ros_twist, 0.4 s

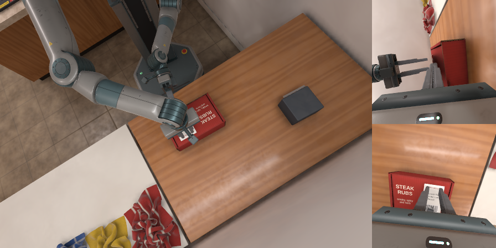R 733 -44 115, -1 0 -100, 6 -100 0, 32. L 640 -48 97, 96 -11 -26, -26 -2 -97, 0. Base. Camera 957 -9 922, -30 -3 -95, 41 90 -16

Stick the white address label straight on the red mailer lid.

right_twist: {linear: {x: 0.001, y: 0.000, z: -0.052}, angular: {x: 0.00, y: 0.00, z: 0.00}}
right_gripper: {position: 0.032}
left_twist: {linear: {x: -0.001, y: 0.001, z: 0.001}, angular: {x: 0.00, y: 0.00, z: -0.02}}
left_gripper: {position: 0.000}
cmd_vel: {linear: {x: 0.000, y: 0.000}, angular: {z: 0.000}}
